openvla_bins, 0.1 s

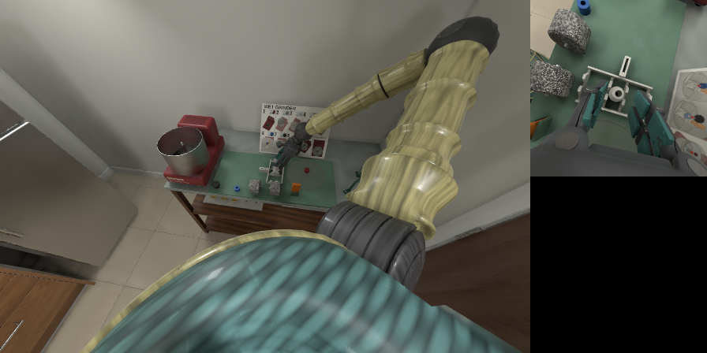R 81 -84 971, -40 51 76, 13 -79 59, 46. Base. Head -39 52. Camera 842, -1 -60 -80

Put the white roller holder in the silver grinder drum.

128 128 127 128 128 128 104 128 128 128 128 128
